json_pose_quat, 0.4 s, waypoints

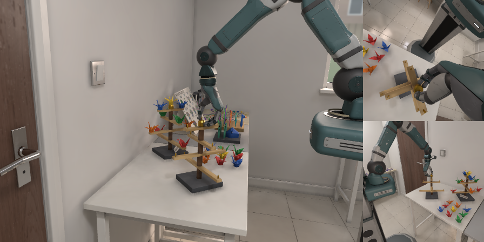R 532 53 267, 52 -4 -85, -85 2 -52, 19, tips 15 29 124, 24 63 126, 6 64 126. Base. Camera 108 1005 506, 47 -85 -23, -87 -49 3
{"arm": {"position": [0.532, 0.053, 0.267], "rotation": [0.180, -0.670, 0.692, -0.201], "gripper": 0.019, "thumb": [0.015, 0.029, 0.124], "index": [0.024, 0.063, 0.126], "middle": [0.006, 0.064, 0.126]}, "base": [0.000, 0.000, 0.000]}

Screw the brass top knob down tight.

{"arm": {"rotation": [0.180, -0.669, 0.693, -0.201], "gripper": 0.002, "thumb": [0.016, 0.039, 0.122], "index": [0.023, 0.057, 0.124], "middle": [0.007, 0.059, 0.123]}}
